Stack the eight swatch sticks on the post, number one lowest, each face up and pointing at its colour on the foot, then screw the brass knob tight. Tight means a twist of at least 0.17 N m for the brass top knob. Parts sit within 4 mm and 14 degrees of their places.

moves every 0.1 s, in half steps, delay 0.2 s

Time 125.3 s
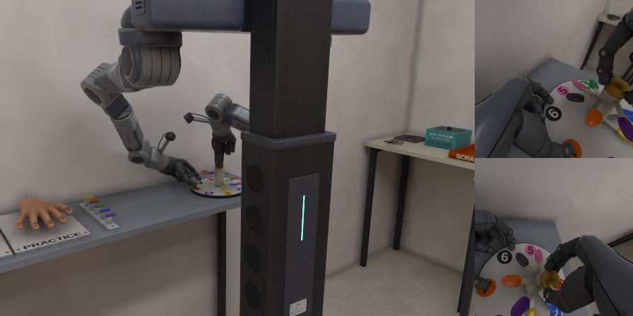C515 R485601603500600499491501600026t511526624i526565625m511569626r490543556l478542551e553584549 L464619606571570491487501401046t517495624i515411624m506457574r490460566l479461560e412529534

R499500502500400500500t503497500i498505500m496501499r500499504l500498504
R499500502500400500500t502500501i499500501r500499507l501499506e556480539 Li495496499
R502502501500404500500 Lt493507499
R504500501499438502500r500499505l501499504
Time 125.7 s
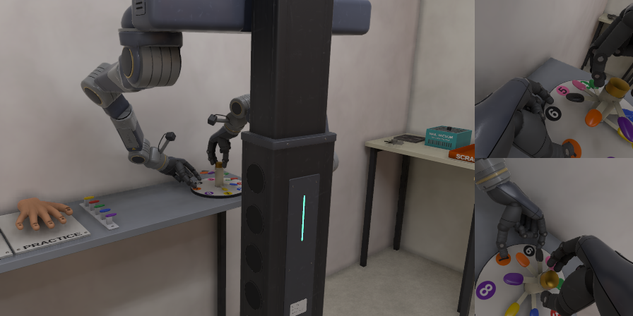C515 R485601603501600500425500566036t514521624i524573625m507572625r490541561l478540555e562583546 L464619606571570491487501401046t517495624i515411624m506457574r490460566l479461560e412529534

R503500499499476502500t501500500r500500502l500500502 Li496495499
Rt501500500 Lt494506499
Rl500500501
Rt500504500i499495500m500497501 Lt494505499
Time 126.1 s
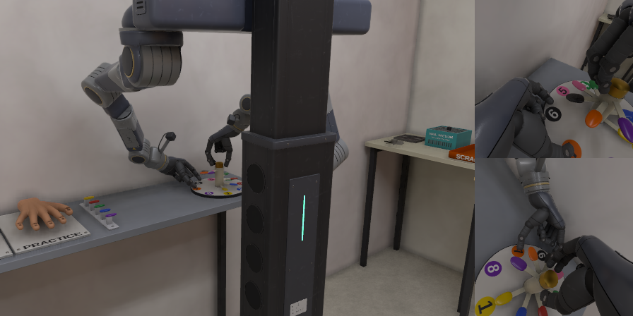C515 R485601603500600500410500543035t515522625i524571626m507572625r490540566l478539559e567580552 L465619606571570491487501401047t517496623i515411624m506457574r490460566l479461560e412529534

Rt500505500i499494500m500496501
R500502500t500505500i500493500m500495500 Lt495505499i496494499
Rt500505500i500493500m500494500
Rt500505500i500494500m500494500 Lt495504499
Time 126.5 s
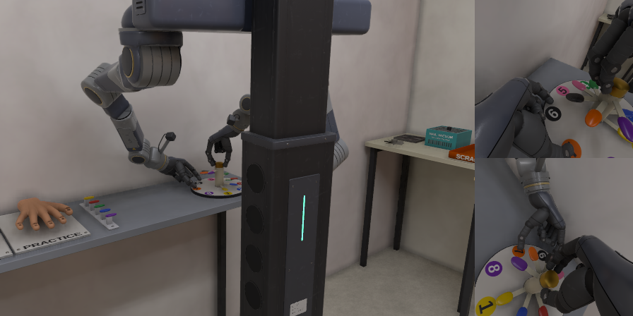C515 R485601603500600500410500543025t515526625i524565626m507567626r490540566l478539560e567580552 L465619606571570491487501401047t517495623i515411624m506457574r490460566l479461560e412529534

Rt500500499i500499500m500494500
R501502498500504500500t501507498i499494498m499497498
R501502498500536500500t502525492i498486495m499490495r500500498l501500498 Lt495503499
R501502498498572499500t505539483i497478491m499483491r500500497 Lt495502500
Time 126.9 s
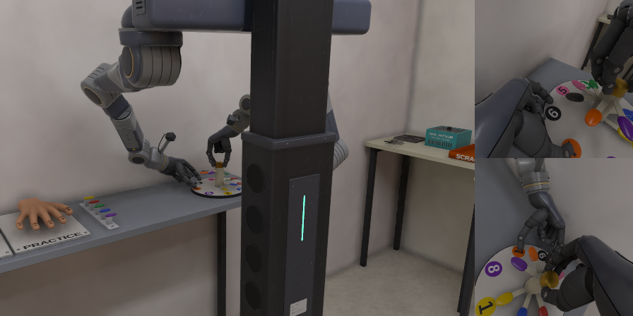C515 R485601603500600500410500544023t515526624i524564626m507564626r490540566l478539560e567580551 L464619605571570492487501401047t517495623i515411624m506457574r490460566l479461560e412530534

R500500500500592500500t507543479i496476490m499480490l501500497e443524446 Lt495501500
R500500500501596498500m498478489r500500497l501500497 Lt495501500
R500500500499596497500t514541479m498477488r500500497 Lt495501500
R503500502501592498500t517541479l501500498 Lt495501500
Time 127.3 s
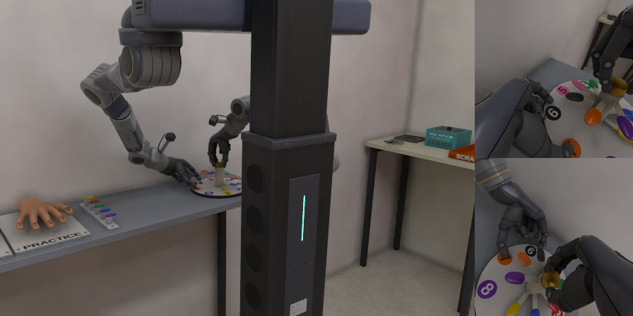C515 R485601602500600500452500588017t506531623i525560625m506565625r490540563l479539557e556585541 L464619605571570492487501401046t517495623i515410624m506457574r490460566l479461560e412530534

R502498504503562499500r500500497l500500498 Lt495500500i496496500
hold
Rt521540479m500475487r500501497l500500498
hold
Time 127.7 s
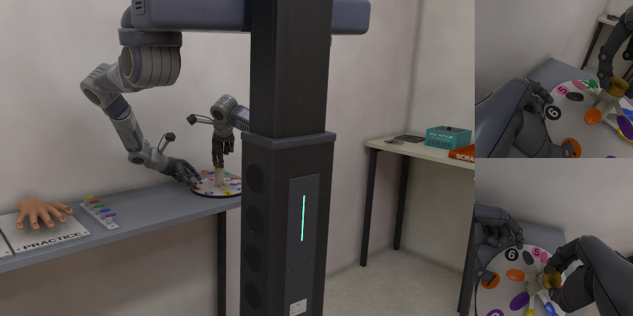C515 R484602602500600501495499600015t504532622i525558625m505565626r490540559l479539554e552584549 L464619605571570492487502401046t518494623i515410624m506457574r490460566l479461560e411530533

Rt518534486i495484493m500479490l500501499
R503496502t506514497i498493498m498491497r500499500l500500501 Li495496499
R503496502497496501500t497501499i500500499m498500500r500499501
R504498501497466501500t497499499i500501499m499502500e516502477 Li495497499
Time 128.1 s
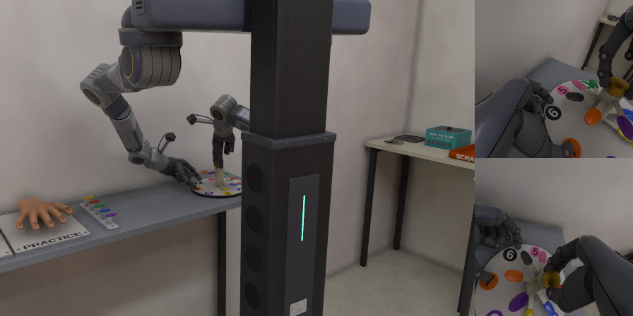C515 R485601602500600500494500600018t507530623i526560625m507565626r490540558l479539553e552584549 L464619605571570492487502401046t517494623i515410624m506457574r490460566l479461560e411530533

R504498501500428500500t498498499i499502499m499504500
R503498502502408501500t499497499i499503500m499505500e525506454 Lt495499500
R502496501502404501500t504492501i499509500m499508500r500500503l500500502
R500498500501402503500t507494502i499509500m500503500r500500504l501499502
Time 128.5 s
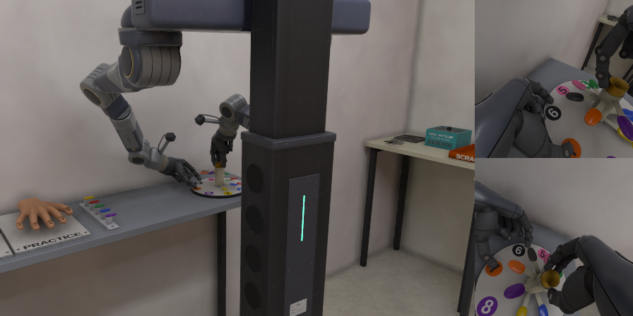C515 R485601603501600500445501584026t505527622i526565625m506570626r490540559l479539554e556585541 L464619605571570492487502401046t517494623i515410624m506457574r490460566l479461560e411530533

R500500500499406502500t508496502i498508500r500499503l500500502
R502498501499440502500t506499501i499502500r500500502l500500502
R499498502501478503500i499499500m500499499r500500502l500500502
R498500499t502500500
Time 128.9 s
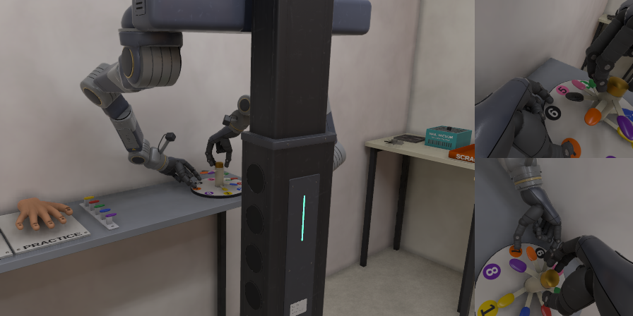C515 R485601603501600500410501544036t513522624i524573625m506572626r490539563l478539557e566580551 L464619605571570492487501401046t517495623i515410624m506457574r490460566l479461560e411530533

Rr500500502l501500502 Li495498499
Rt501504500i500497500m500497500r500501502
Rt501505500i500496500m500496500l500501502 Lt495500500
R500502500i500496500m500496500 Li495498500
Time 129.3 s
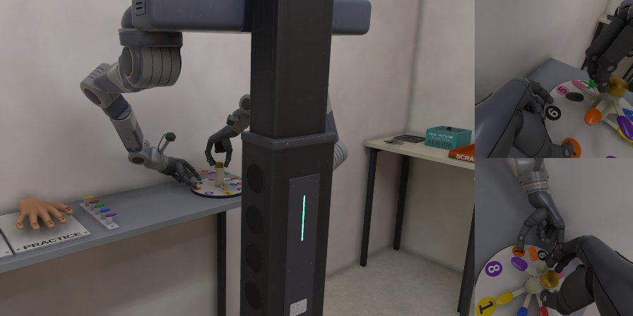C515 R485601603500600500410500544032t515524624i524570625m506570625r491540565l479539559e566580551 L465619605571570491487501401046t517494623i515410624m506457574r490460566l479461560e412530534

Rt500504500i500496500m500496500
Rt500504500i500496500m500496500
Rt500499500i500496500m500496500 Li496498500
R500502500500504500500i500495500m500495500
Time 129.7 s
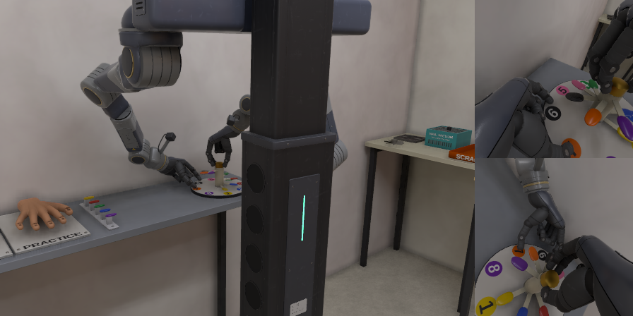C515 R485601602500600500410500544024t515527625i524566625m506566625r490540566l479539560e566580551 L464619605571570492487502401046t517495623i515410624m506457574r490460566l479461560e411530533

R500502500498534499500t500507498i499498499m500498499e482512473
R500502500498572499500t502525492i498490496m500490495r500500498l500500498
R499500497500592500500t505539483i497483493m499483491r500500497
R500498500501596498500t508542480i497480493m499479490l501500497 Lt495500501
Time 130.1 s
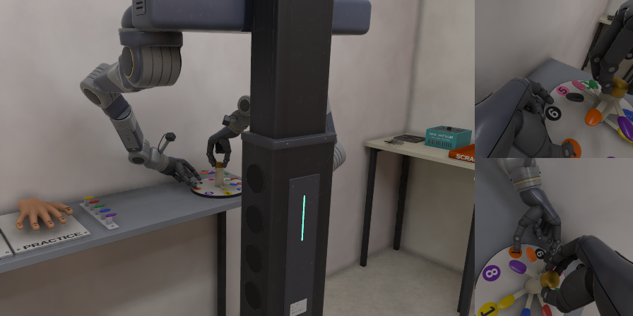C515 R485602602500600499431501572020t512529624i524563624m506565625r490540565l478539559e561583545 L464619605571570492487502401046t517495623i515411624m506457574r490460566l479461560e411530533

R502498501501596498500m499478489r500500497e476498532
R503498502501592498500i497482493r500500497l501501498 Li496498499
R502496504502562501500t513539480l501500498 Lt494500500
Rr499500497l500500498 Lt494501500
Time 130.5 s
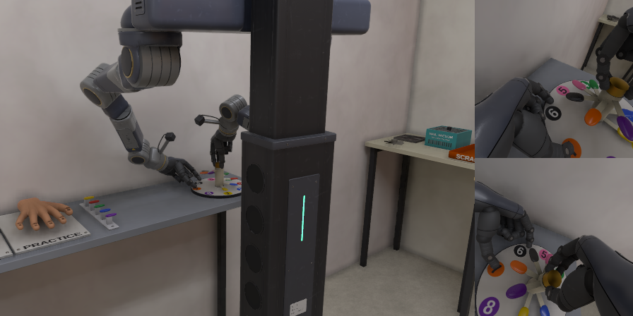C515 R485602602500600500485500599016t509531623i524562625m501564625r491540562l479540556e553584546 L464619605571570492487501401046t518494624i515411625m506457574r490460566l479461560e412530534

hold
R503496502498502499500t514539480i496482492r500501497l500500498
Lt494502500
Rr500501498l500501498
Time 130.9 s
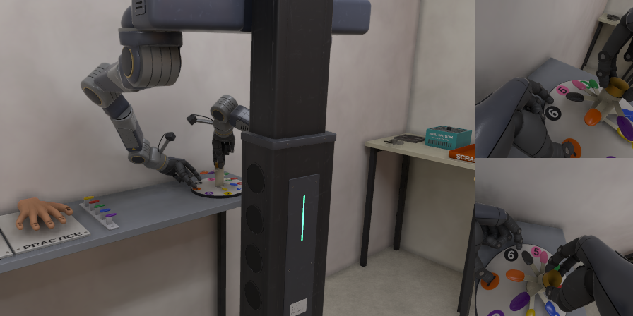C515 R484602602499600500495500600016t509531623i524561624m501563625r490540559l479540554e552584549 L464619605571570491487501401046t518494624i515411624m506457574r490460566l479461560e412529534

Rt512533486i498485494m505483492 Lt494503499
Rt505513496i499494498m502494497r499500500l501500500
R505494503498496499500t500499500i500501500m499500500r500500501l500499501
R504496501498464499500t499498500i499502500m497502500 Lt493503500
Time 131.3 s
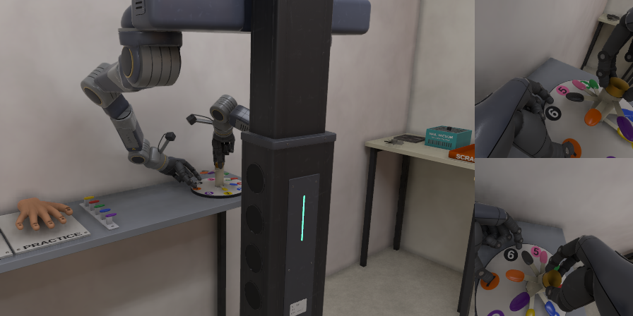C515 R485602602500600500495500600018t509530624i525562625m503564625r490541557l479540553e552584549 L464619605571570491487501401046t518495623i515411624m506457574r490460566l479461560e412529534

R506496502498428499500t500498500i499503500m498504500e519508448 Lt493504500
R504496501500408500500t500497499i499504500m499505500 Li495498499
R502498501501404503500t502492500i499508500m502507500r500500502l501500502e536494498
R500498500501404503500t504493500i500508500m504504500r500500504l500500503 Lt495505499
